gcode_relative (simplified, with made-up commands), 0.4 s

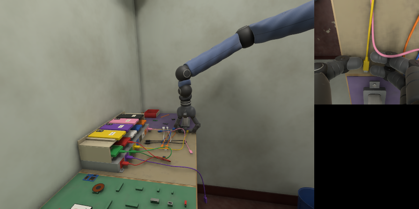R 787 -351 804, -2 -8 -100, 98 20 -3, 14, tips 0 -19 158, 15 16 158, -15 18 160. Base. Camera 495 499 1200, 49 -84 -23, -87 -49 -5

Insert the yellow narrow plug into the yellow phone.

G91 G1 X0.4 Y-0.4 Z7.5 A0.0 B0.0 C0.0 S16.3
M100 (index) 0.0 1.2 -0.2
